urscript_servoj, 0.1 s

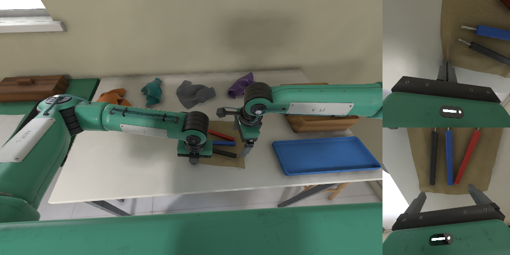R joints 88 51 -101 126 -99 80 -15, 446 -203 59, 0 0 -100, 100 1 0, 110. L joints 73 15 -94 116 71 -90 95, 390 -28 13, 0 1 -100, -11 -99 -1, 2. Torso joints 570. Head -3 53. Camera 128 -5 572, 60 -3 -80, -5 -100 0
servoj([1.5285, 0.8987, -1.7682, 2.2051, -1.7323, 1.4002, -0.2619]) # right
rq_move(1) # right
servoj([1.2682, 0.2701, -1.6445, 2.0306, 1.2414, -1.5689, 1.6577]) # left
rq_move(250) # left
set_torso([0.570])
set_head([-0.0496, 0.9227])

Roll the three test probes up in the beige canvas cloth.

servoj([1.5160, 0.8777, -1.7549, 2.1806, -1.7318, 1.4039, -0.1170]) # right
servoj([1.2650, 0.2701, -1.6475, 2.0272, 1.2398, -1.5663, 1.6560]) # left
rq_move(243) # left
